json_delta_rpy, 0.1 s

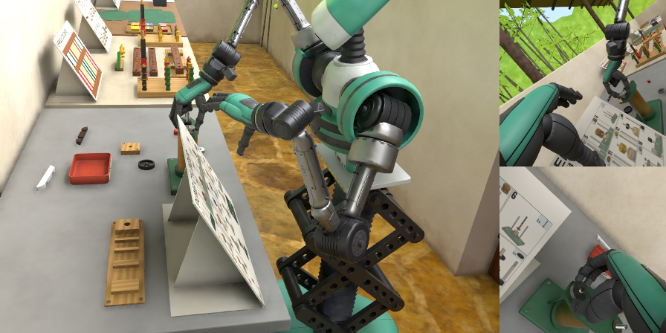R 473 -56 1011, -1 2 -100, 99 15 -1, 23, tips 13 27 124, 24 66 125, 5 65 125, -10 43 56, -22 42 51. L 410 205 1118, 31 -52 -80, -41 69 -60, 96, tips 15 12 123, 21 -106 124, 4 -106 125, -13 -107 122, -28 -104 102. Base. Camera 578 1174 1536, -20 -87 -46, -98 19 7

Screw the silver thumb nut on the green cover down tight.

{"right": {"position": {"x": 0.5, "y": -0.9, "z": 0.0}, "rotation": {"roll": 0.0, "pitch": -0.4, "yaw": -11.9}, "grip": 0.09, "thumb": {"thumb_x": -0.9, "thumb_y": -2.8, "thumb_z": 1.0}, "index": {"index_x": -0.3, "index_y": 1.5, "index_z": 0.3}, "middle": {"middle_x": 0.0, "middle_y": 2.5, "middle_z": 0.4}}}
